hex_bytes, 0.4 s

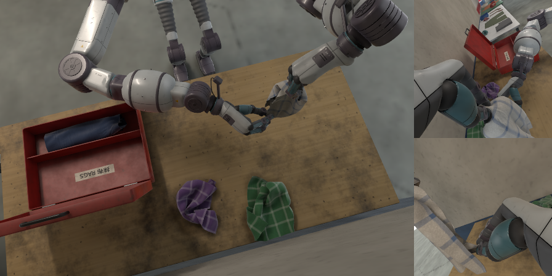R 174 1007 388, 89 36 27, 29 -1 -96, 0, tips 22 50 154, 28 65 155, 7 59 154. L 218 779 385, -7 100 -4, 87 8 49, 0, tips 20 -48 153, 30 -64 155, 6 -62 153. Base. Camera 2020, -3 96 29, 100 4 0

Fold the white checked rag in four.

9708645037FD4D9800FFF8008008008008008008008008007D68888857F27D96CDFFF800800800800800800800800800800800800
